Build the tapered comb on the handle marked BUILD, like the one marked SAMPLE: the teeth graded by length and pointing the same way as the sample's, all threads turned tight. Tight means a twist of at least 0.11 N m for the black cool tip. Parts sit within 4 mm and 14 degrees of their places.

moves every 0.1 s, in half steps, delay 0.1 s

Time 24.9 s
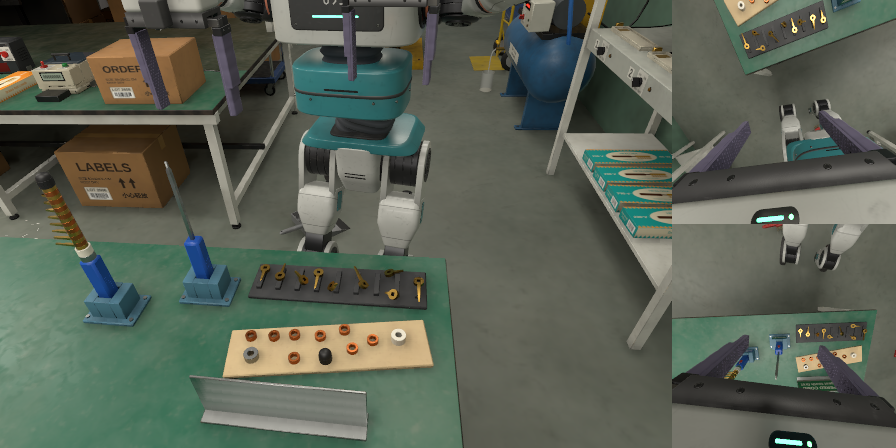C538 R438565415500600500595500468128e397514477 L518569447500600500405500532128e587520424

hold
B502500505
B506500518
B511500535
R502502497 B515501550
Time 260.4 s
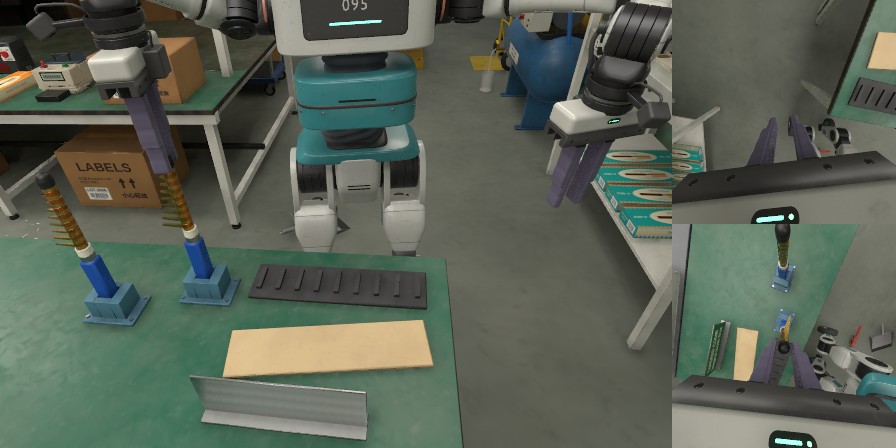C538 R428577391500600500473500596028e386514453 L585605395497599510402500478026e627540452

R500498500500392500500
R500500500500392500500
R500500500500392500500e497510498
R500500500500392500500
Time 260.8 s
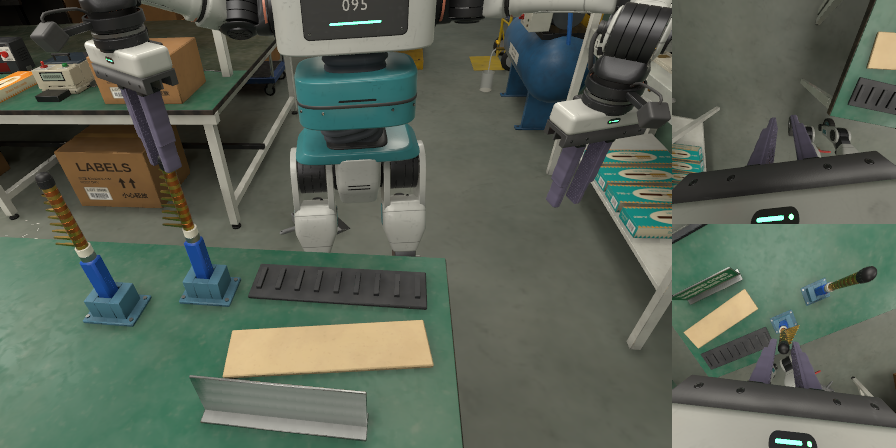C538 R428577391500600500411500546028e385517452 L585605395497599510402500478026e627540452

R500500500500392500500
R500500500500392500500e498506499
R500500500500392500500
R500500500500392500500
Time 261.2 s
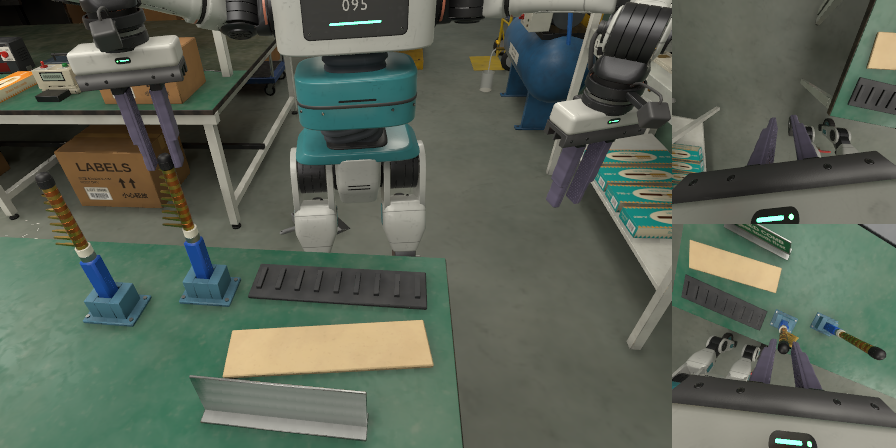C538 R428577391500600500406500465028e384519451 L585605395497599510402500478026e627541452

R500502500500392500500
R500500500500392500500e498506499
R500500500500392500500
R500500500500392500500
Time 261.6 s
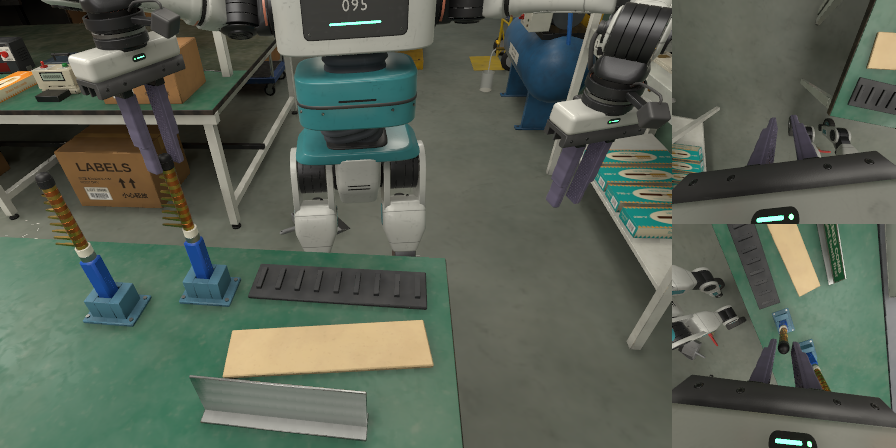C538 R428577391500600500462500408028e384521451 L585605395497599510402500478026e627540452

R500500500500392500500
R500500500500392500500e500504497
R500500500502392501500
R500500500500400500500
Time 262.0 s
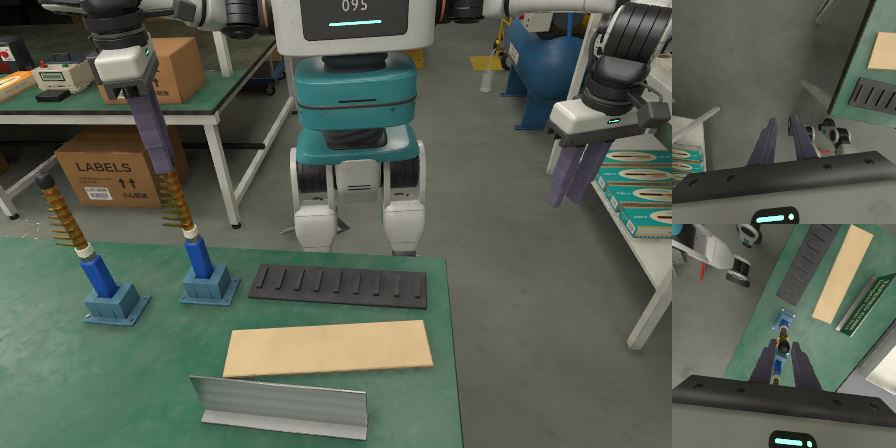C538 R428577391500600500542500409028e384522450 L585605395497599510402500478026e627540452

R500500500500438500500
R500500500500478500500
hold
R500500500500502500486
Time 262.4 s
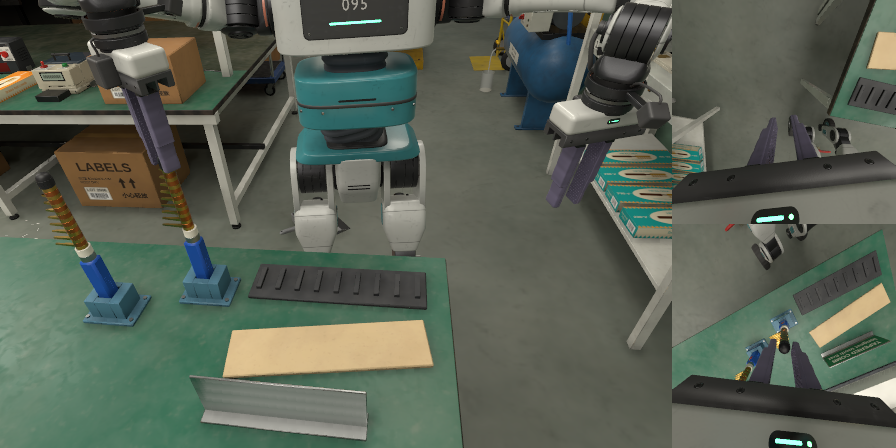C538 R428577391500600500573500432028e383524450 L585605395497599510402500478026e627540452

hold
hold
hold
hold
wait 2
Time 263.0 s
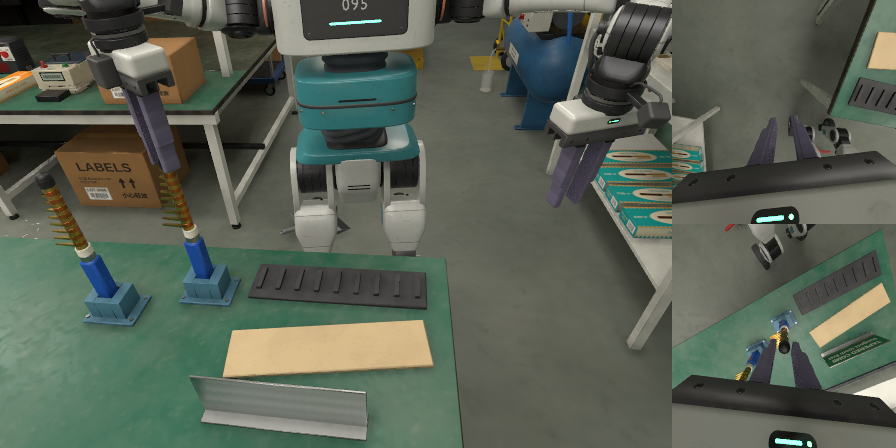C538 R428577391500600500572500431028e383524450 L585605395497599510402500478026e627540452

hold
R500500500500506500500
R500500500500542500500
R500500500500582500500e503488502
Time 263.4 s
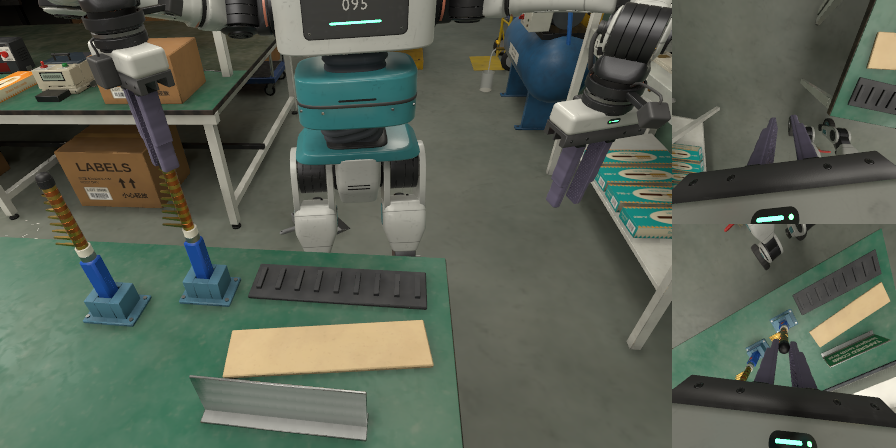C538 R428577391500600500568500427020e383523450 L585605395497599510402500478026e627540452

R500500500500600500500
R500500500500604500500
R500500500500606500504
R500500500500606500500e502488504
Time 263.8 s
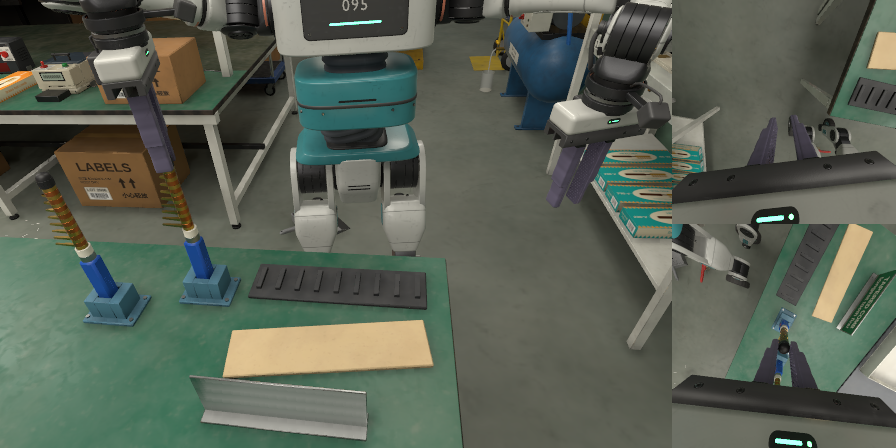C538 R428577391500600500501500400021e384522451 L585605395497599510402500478026e627540452

R500500500500604500500
R500500500500604500500
R500500500500606500500
R500500500500604500500e501488506
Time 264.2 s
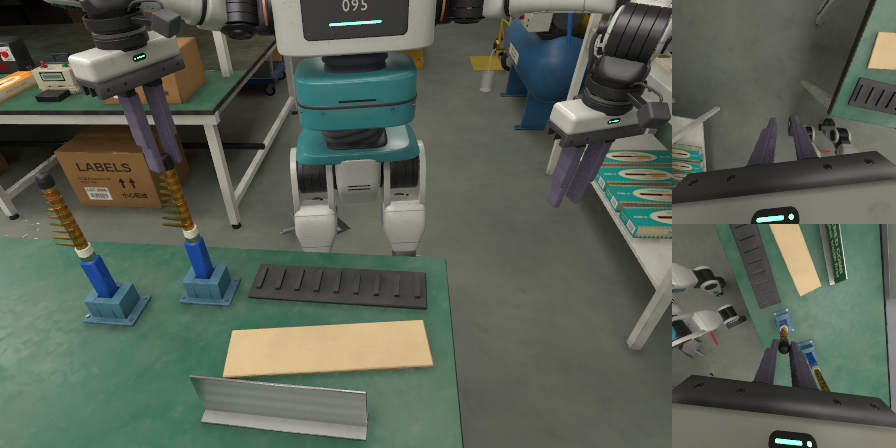C538 R428577391500600500429500429021e384520451 L585605395497599510402500478026e627540452

R500500500500604500500
R500500500500604500500
R498500499500604500500
R498500499500604500500e502488504
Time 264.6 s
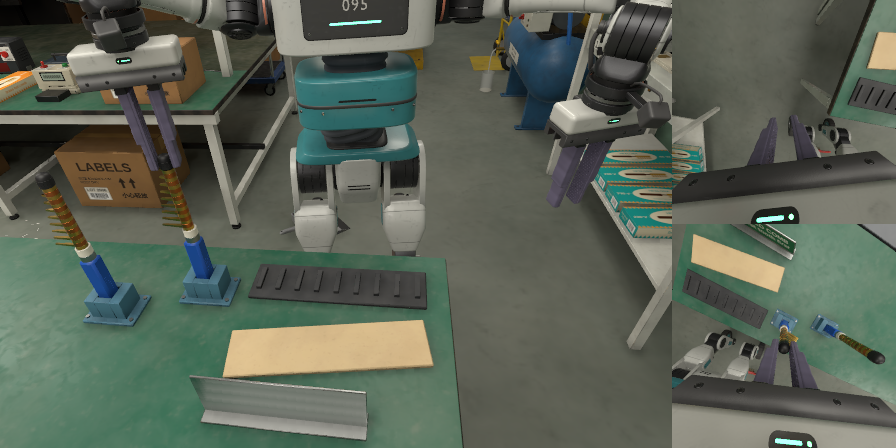C538 R428577391500600500400500500021e385518452 L585605395497599510402500478026e627540452

R500500500499606502500
R500500500499604502500
R500500500500604500500
R500500500500604500500e505486504
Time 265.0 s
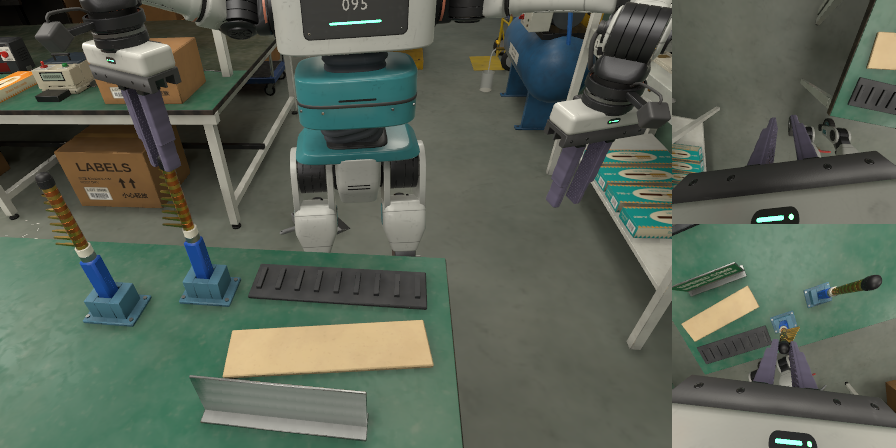C538 R428577391500600500429500571021e385515453 L585605395497599510402500478026e627540452

R500500500500604500500
R500500500500604500500
R500500500500606500500e506484505
R500500500500600500500
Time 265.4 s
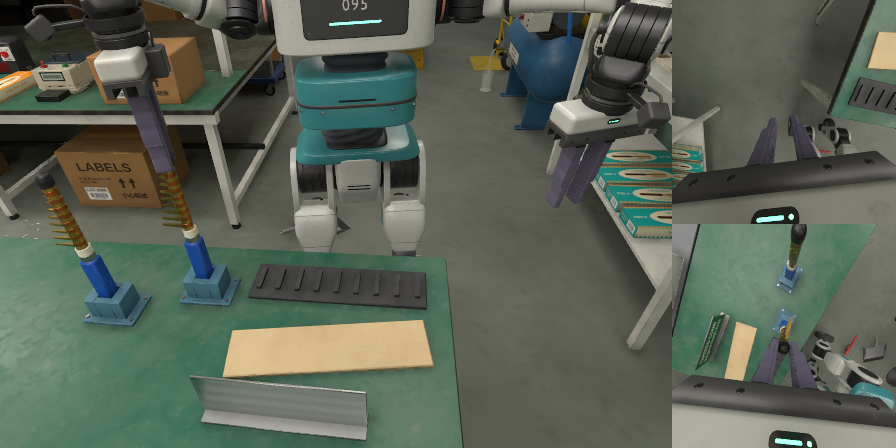C538 R428577391500600500500500600021e386512453 L585605395497599510402500478026e627540452

R500500500500576500500
R500500500500550500500
R500500500500530500500
R500500500500518500500
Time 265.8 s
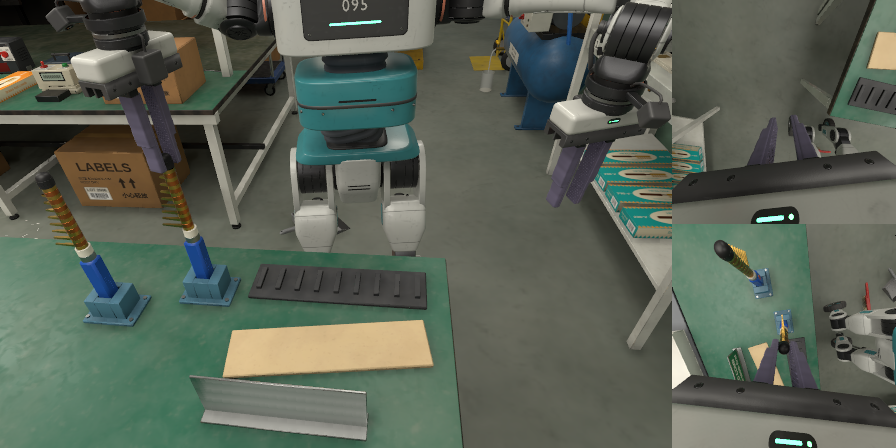C538 R428577391500600500549500587021e387511454 L585605395497599510402500478026e627540452

R500500500500512500500
hold
R500500500500502500500
hold
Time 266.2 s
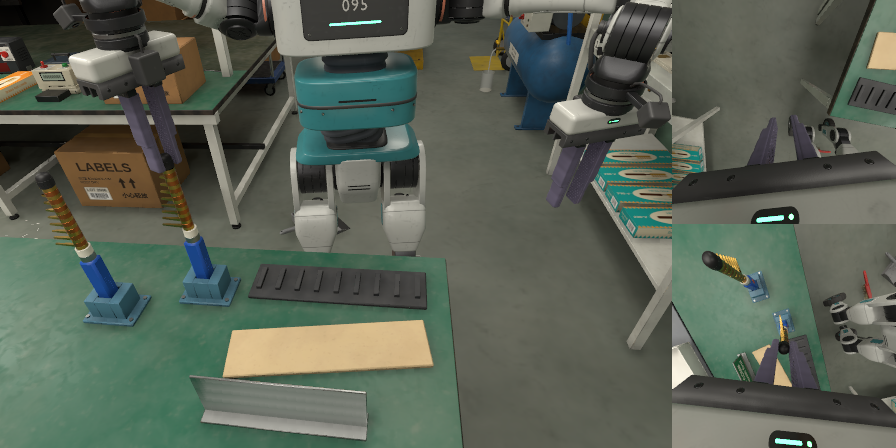C538 R428577391500600500555500584020e387511454 L585605395497599510402500478026e627540452

R500500500500502500504
hold
hold
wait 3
R500500500500500500490
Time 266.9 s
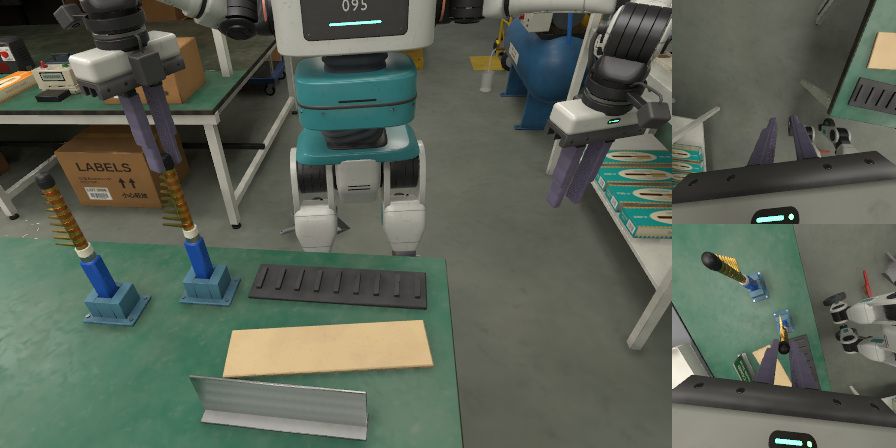C538 R428577391500600500555500583020e387511454 L585605395497599510402500478026e627541452

hold
R500500500500504500500
R500500500500512500500
R500500500500518500500
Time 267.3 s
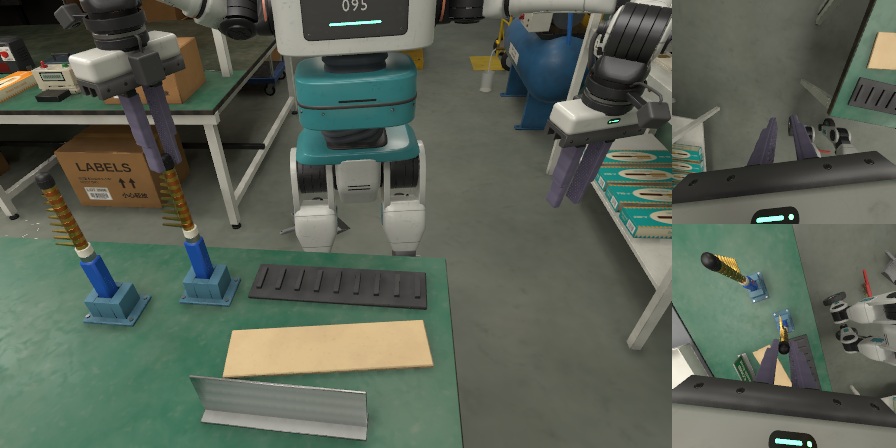C538 R428577391500600500558500582020e387511454 L585605395497599510402500478026e627541452

R500500500500518500500
R500500500500514500500
R498500499500512500500
R498500499500510500500
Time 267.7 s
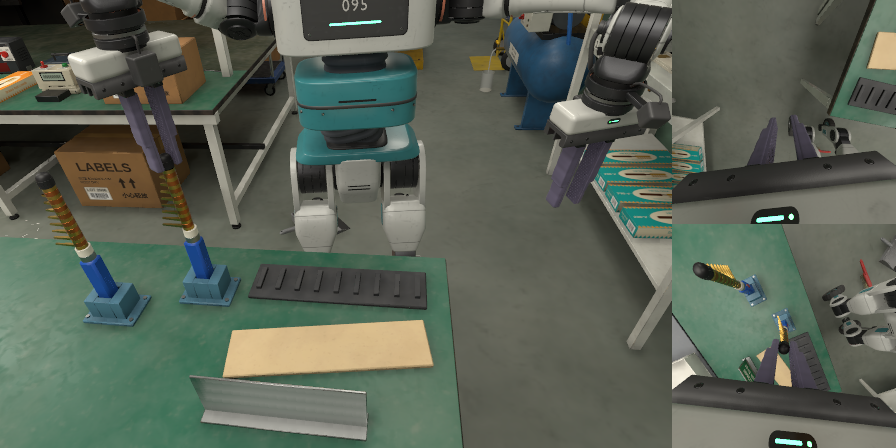C538 R428577391500600500566500575020e387510454 L585605395497599510402500478026e627541452

hold
R500500500500504500500
hold
hold
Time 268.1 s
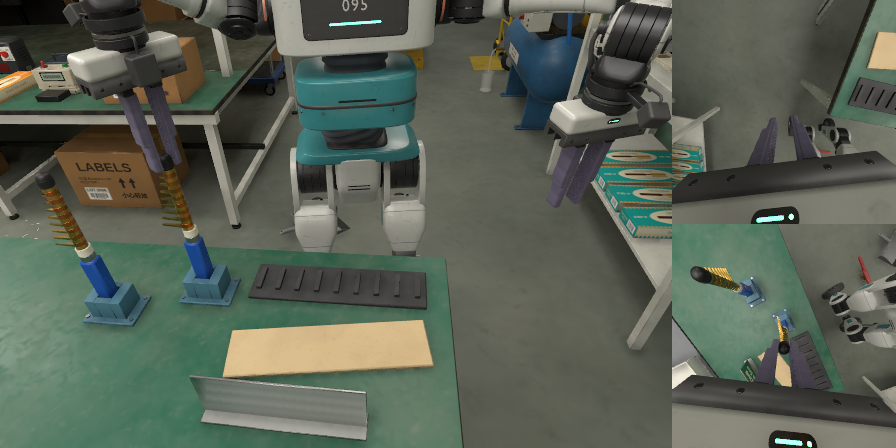C538 R428577391500600500567500574020e387510454 L585605395497599510402500478026e627541452

R500500500500502500514
hold
hold
hold
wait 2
